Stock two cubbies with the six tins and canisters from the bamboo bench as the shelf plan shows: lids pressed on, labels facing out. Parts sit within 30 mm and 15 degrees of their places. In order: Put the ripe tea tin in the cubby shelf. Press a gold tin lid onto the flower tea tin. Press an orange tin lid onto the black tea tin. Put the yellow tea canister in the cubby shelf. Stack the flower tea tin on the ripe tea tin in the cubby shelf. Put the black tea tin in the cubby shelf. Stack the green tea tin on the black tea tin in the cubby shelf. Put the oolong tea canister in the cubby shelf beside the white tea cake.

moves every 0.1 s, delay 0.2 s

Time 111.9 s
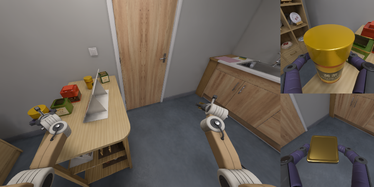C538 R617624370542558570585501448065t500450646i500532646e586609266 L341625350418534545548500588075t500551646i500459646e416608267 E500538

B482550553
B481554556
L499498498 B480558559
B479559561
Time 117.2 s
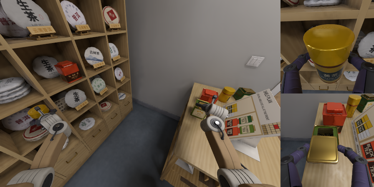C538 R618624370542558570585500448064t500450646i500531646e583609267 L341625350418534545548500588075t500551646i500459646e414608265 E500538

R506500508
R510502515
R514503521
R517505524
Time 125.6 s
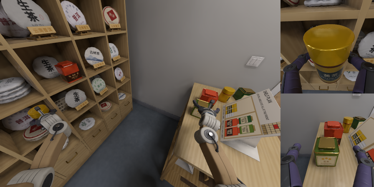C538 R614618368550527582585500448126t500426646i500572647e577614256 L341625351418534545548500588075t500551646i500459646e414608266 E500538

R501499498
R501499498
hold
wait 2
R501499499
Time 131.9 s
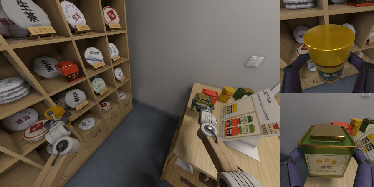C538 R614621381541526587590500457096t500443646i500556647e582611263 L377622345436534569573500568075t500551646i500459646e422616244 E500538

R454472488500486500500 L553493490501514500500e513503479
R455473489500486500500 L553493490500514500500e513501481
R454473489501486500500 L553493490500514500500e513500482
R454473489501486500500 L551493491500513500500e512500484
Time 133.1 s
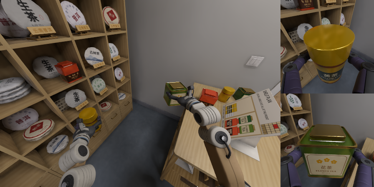C538 R553587367483526595598499518096t500443646i500556647e578613259 L428617337472534590596500530075t500551646i500459646e435617226 E500538

R476485494500492501500 Lt500466496i500543485
R485491496500495500500
hold
R498497499
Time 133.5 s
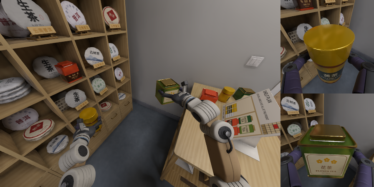C538 R542582364472525592596499529096t500443646i500556647e575611264 L428617337473534590596500529075t500551646i500459646e435617225 E500538

hold
hold
hold
L499499499
R499498499
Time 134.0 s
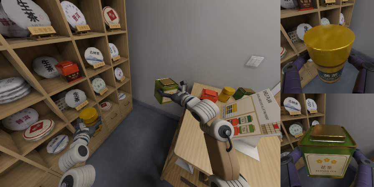C538 R541581364471525592595499530096t500443646i500556647e575611264 L428617337473534590596500529075t500551646i500459646e435617225 E500538

L499499498
hold
R500498499
hold
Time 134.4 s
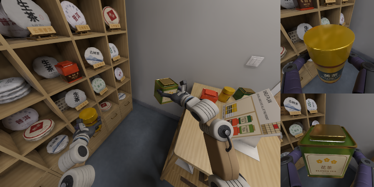C538 R541581365471525592595499530096t500443646i500556647e575611264 L428617337473534590596500529075t500551646i500459646e434617225 E500538

hold
R500495499e500496501 L500495499e501496502
R500488499e500490501 L500488499e501490502
R500481498e500483501 L500482499e500483502
R500476498e500479502 L500477499e501480502
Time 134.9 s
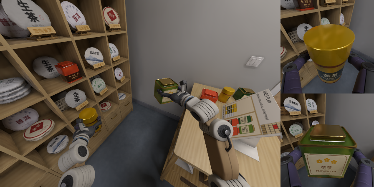C538 R541581365471525592595499530096t500443646i500556647e575612264 L428617337473534590596500529075t500551646i500459646e435618225 E500538

R500472498e499476505 L500472499e504479504
R501475499e499478504 L500474498e503480503
R501478499e499479502 L500478498e501480502
R500478498e500479501 L501479499e500480502
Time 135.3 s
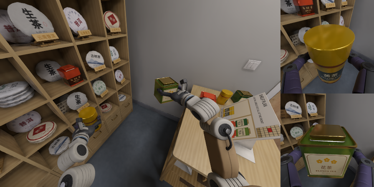C538 R541580365471525592595499530096t500443646i500556647e574612266 L428615337473534590596500529075t500551646i500459646e436618226 E500538

R499477498e500479501 L500478499e500479502
R499478498e500479501 L500478499e500479501
R500479499e501479500 L500479498e499480501
R500478499e500479501 L500478498e500480501
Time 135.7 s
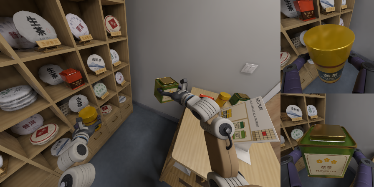C538 R541580365471526592595499530096t500443646i500556647e574610266 L428615337473534590596500529075t500551646i500459646e436617226 E500538

R500478498e500479501 L500478499e500480502
R500478498e500479501 L500479499e500480502
R501479498e501480501 L500479499e499480501
R500482498e501481498 L500482498e498480500
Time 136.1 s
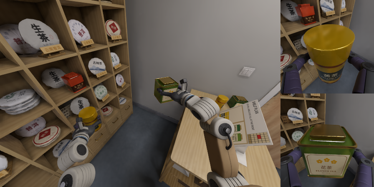C538 R541580365471526592595499530096t500443646i500556647e574612266 L428615337473534590596500529075t500551646i500459646e436618226 E500538

R500488499e502485496 L500488498e496483499
hold
hold
R500498498
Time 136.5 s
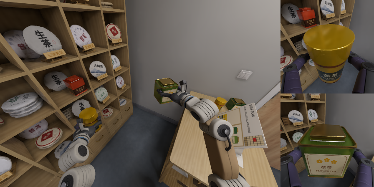C538 R541582365471526592595499530096t500443646i500556647e575611264 L428617337473534590596500529075t500551646i500459646e434617225 E500538

hold
hold
B501500501
B504501506
B510504514
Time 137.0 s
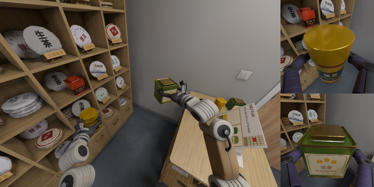C538 R541582365471525592595499530096t500443646i500556647e575611264 L428617337473534590596500529075t500551646i500459646e434617226 E500538

B516506523
B522508532
B527510540
B532512547
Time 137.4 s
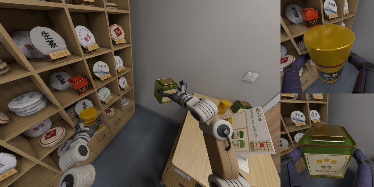C538 R541582366471525592595499530096t500443646i500556647e574611265 L428617338473534590596500529075t500551646i500459646e434617227 E500538

B537515554
B540516559
B542517563
B545518566
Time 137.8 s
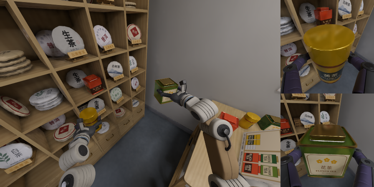C538 R541582365471526592595499530096t500443646i500556647e574611265 L428617337473534590596500529075t500551646i500459646e434617226 E500538

B546519568
B546519567
B546518566
B544517564
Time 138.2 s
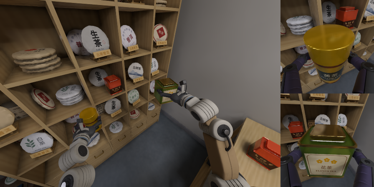C538 R541582365471525592595499530096t500443646i500556647e574611264 L428617337473534590596500529075t500551646i500459646e434617225 E500538

B541517561
B538516557
B534513550
B529511542
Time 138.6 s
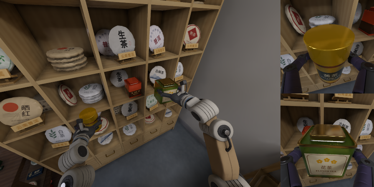C538 R541582364471525592595499530096t500443646i500556647e575611263 L428617336473534590596500529075t500551646i500459646e434617224 E500538

L501498498 B524509535
B519507527
B512504517
B506502508
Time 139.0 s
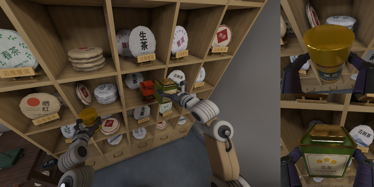C538 R541582364471526592595499530096t500443646i500556647e575611263 L428617336473534590596500529075t500551646i500459646e435617224 E500538

hold
hold
hold
hold
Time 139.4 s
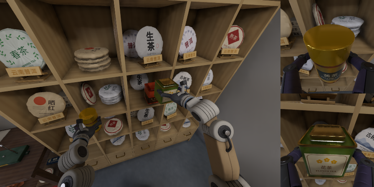C538 R541581364471525592595499530096t500443646i500556647e575611264 L428617336473534590596500529075t500551646i500459646e434617225 E500538

hold
hold
hold
R500498501501500500500 L499498501
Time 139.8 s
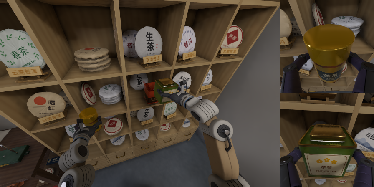C538 R541582365471525592595499530096t500443646i500556647e575611264 L428617337473534590596500529075t500551646i500459646e434617225 E500538

R499498505 L498498506
R497498512502500501500 L497498512
R495497517504500502500 L496498517
R493497523504501502500 L493498523
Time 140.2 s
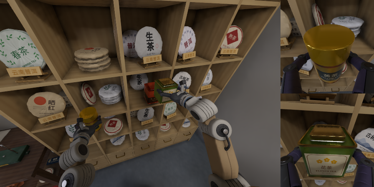C538 R541581367471525593595499530096t500443646i500556647e574611266 L427617339473534590596500529075t500551646i500459646e434618229 E500538

R492497527503501501500 L491497527
R491497529 L491497529
R490497531 L491497530
R490497532 L491498529500501500500
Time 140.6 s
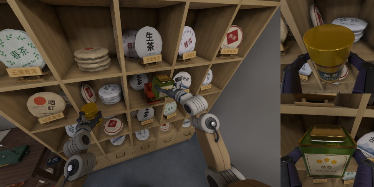C538 R537581380471520594596500529096t500443646i500556647e572607272 L424617352472534590596500529075t500551646i500459646e431617239 E500538

R490498532 L492499527
R490498530e495481523 L493500522e490495520
R491498528 L495501517
R493498523 L497503511
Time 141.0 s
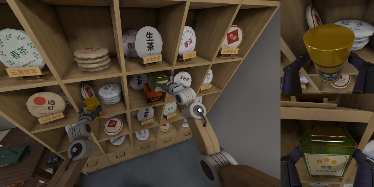C538 R533581395472520594596500529096t500443646i500556647e569600281 L420617364473534590596501529075t500551646i500459646e428616249 E500538

R494499518 L498504506
R496501513 L500503502
R498503508 L501502499
R499503503 L501501498
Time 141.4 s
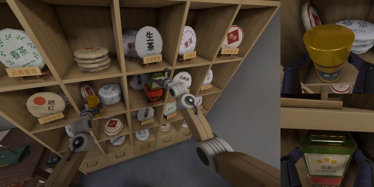C538 R530582403472520594596500529096t500443646i500556647e566593287 L419619368473534590596500529075t500551646i500459646e427615251 E500538

R500502500
R500501498
hold
L501499499
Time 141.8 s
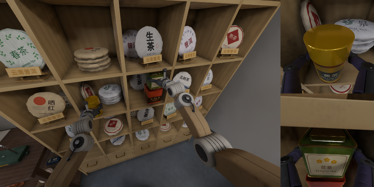C538 R530584406472520594596500529096t500443646i500556647e566593288 L419620368473534590596500528075t500551646i500459646e427615251 E500538

R501499499t500523499i500464497 Lt500474498i500533490
Rt500508501i500488501 Lt500491500i500512498
Rt500499500i500501500 Lt500501500i500499500
Rt500497500i500503500 Lt500504500i500498501
Rt500496500i500505500 Lt500505500i500496501
Rt500491500i500510500 Lt500510500i500486501
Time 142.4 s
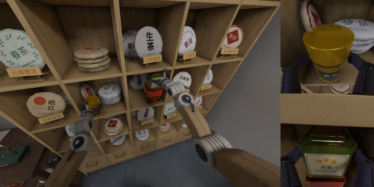C538 R530584406472520594596500529101t500440646i500558647e566593288 L419620368473534590596500528080t500553646i500456646e427615251 E500538

Rt500493500i500508500 Lt500506500i500487500
Rt500496500i500504500 Lt500501500i500491500
Lt500496500
Rt500501500
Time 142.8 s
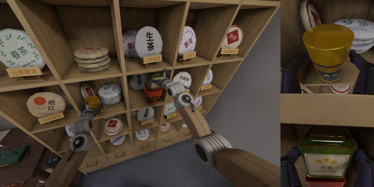C538 R530584406472520594596500529118t500433646i500567647e566593288 L419621368473534590596500528100t500560646i500444647e427615251 E500538

Rt500501500
L501498499
hold
L502499499
L502499499
L502498499
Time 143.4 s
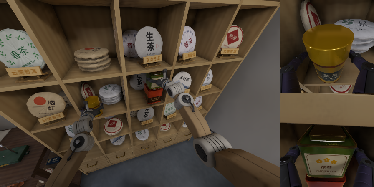C538 R530584406472520594596500529116t500433646i500566647e566593288 L419621369473534590596500528096t500557646i500444647e427615251 E500538

L502498499
L502498499
hold
hold
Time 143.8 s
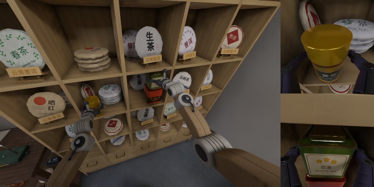C538 R530584406472520594596500529116t500434646i500566647e566593288 L420621369473534590596500528096t500557646i500444647e427615252 E500538

R500498498
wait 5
R501498498
hold
R501499498
R501499498
hold
R501498498
R501498496 L501498497
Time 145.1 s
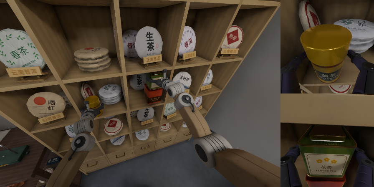C538 R530584406472520594596500529116t500434646i500566647e566593288 L420621369473534590596500528096t500557646i500444647e427615252 E500538

R502498493 L502498494
R503497490 L504497490
R505496486 L505496486
R507496478 L506496479
R509496471 L509497472
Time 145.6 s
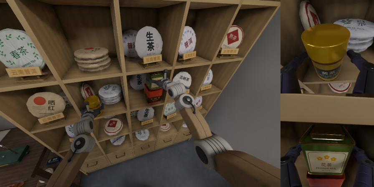C538 R531584402472520594596500529116t500433646i500566647e567596285 L421620365473534590596500528096t500557646i500444647e428616249 E500538

R513498464e512520478 L513496467500502500500
R517501461500501501500t500495500i500507500e515520475 L515496466500504500500
R523507460499502500500t500492500i500508500 L519497468500508500500
R529512462498503500500 L521497473501512500500e480499474
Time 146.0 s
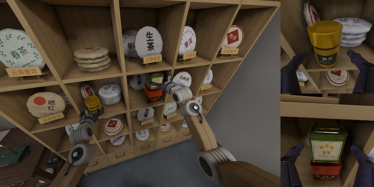C538 R535583390472520594596500529116t500433646i500566647e571604276 L425619354476534591597500526096t500557646i500444647e429618238 E500538

R534517466497504500500 L524496479501516500500e468497480
R538520471496505500500 L525495484500518500500e461493487
R541522473495506500500 L526495485500519500500e456489492
R542523473496506500500 L526496485500519499500e453486496
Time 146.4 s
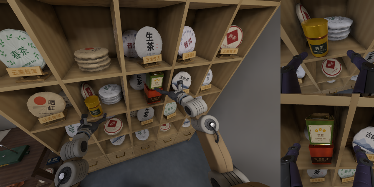C538 R548590375477523594597501524126t500425646i500574647e579612262 L435618344493534594600500507096t500556646i500444647e418616228 E500538

R542523473496506500500 L526496485500520499500e453484502
R542523473495506500500 L526495485500520500500e455482507
R542523473495507500500 L524496486500518500500
R541522473496507500500 L521497488500516499500
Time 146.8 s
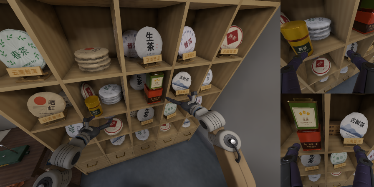C538 R569602362486530594599502514126t500425646i500574647e588615248 L449616337523534591597500476096t500556646i500444647e400610228 E500538

R542523473496506500500 L517497490500513499500
R542523473495506500500 L511497493499510500500
R541522473495506500500 L506498496
R541522473496506500500 L502498499500502500500
